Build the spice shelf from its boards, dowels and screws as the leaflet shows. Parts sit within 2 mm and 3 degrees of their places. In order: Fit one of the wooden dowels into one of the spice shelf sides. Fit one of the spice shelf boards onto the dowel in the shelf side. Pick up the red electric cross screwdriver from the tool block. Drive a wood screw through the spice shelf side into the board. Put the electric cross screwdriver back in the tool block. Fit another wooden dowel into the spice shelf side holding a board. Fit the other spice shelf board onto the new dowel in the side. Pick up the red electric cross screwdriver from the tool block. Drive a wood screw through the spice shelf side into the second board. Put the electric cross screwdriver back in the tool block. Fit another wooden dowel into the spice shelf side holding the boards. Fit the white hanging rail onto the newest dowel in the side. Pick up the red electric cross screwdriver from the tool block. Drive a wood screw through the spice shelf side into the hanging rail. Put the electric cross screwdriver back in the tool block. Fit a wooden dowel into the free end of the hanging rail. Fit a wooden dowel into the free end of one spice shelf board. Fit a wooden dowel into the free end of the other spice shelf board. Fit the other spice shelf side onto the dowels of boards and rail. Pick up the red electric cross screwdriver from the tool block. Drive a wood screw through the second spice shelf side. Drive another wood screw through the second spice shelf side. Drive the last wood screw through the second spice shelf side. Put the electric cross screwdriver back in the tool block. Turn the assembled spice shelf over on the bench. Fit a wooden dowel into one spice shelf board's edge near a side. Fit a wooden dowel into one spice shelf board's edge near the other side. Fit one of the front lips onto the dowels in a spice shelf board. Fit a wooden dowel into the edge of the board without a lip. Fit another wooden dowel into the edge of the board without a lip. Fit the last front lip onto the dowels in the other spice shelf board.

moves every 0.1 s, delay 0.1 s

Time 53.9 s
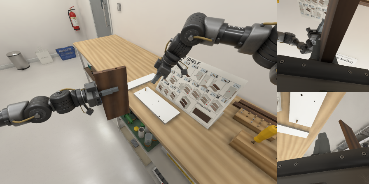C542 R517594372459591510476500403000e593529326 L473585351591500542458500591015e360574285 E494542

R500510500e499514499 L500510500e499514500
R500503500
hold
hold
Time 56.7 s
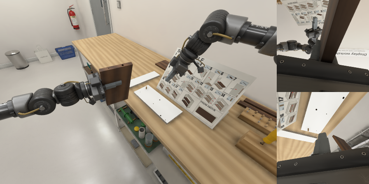C542 R538592374458590510476500403000e608529319 L479578359590501544461457581015e366569293 E494542

L515498523531497515500e520492520
L516501523531497516500
R500499500 L516501524531498517500
L517502524530498517500
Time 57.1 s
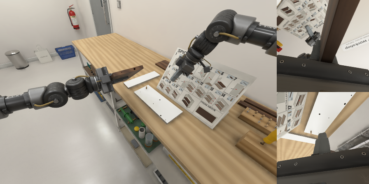C542 R541592374459591510476500403000e609529319 L485578368588500547470423556015e372567299 E494542

L516503523530497517500
L516505523531497517500
L516506523531497517500e523495515
L516507523530497518500
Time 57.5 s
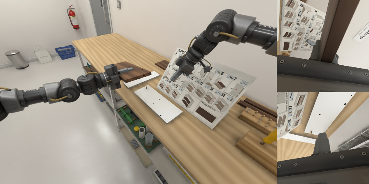C542 R542591374459591510476500403000e609529319 L492580379587500550494401511015e384566308 E494542

R500500499 L516508522530497518500
L515509522530498519500
L515510521530498519500
L514511521530497519500e529498513
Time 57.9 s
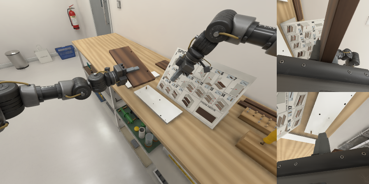C542 R541592374459591510476500403000e609529318 L498583387585501552516405475015e392565312 E494542

L514514520530497519500e530499512
L514515520530497519500
L513516519529498519500
L512518517529498520500
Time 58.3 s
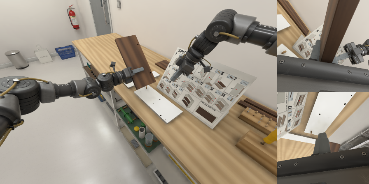C542 R541591374459591510476500403000e609529318 L504589396583500555540431440015e404565317 E494542

L510520516529497520500
L509522513528497519500
L507523510526497518500
L505518507520498515500
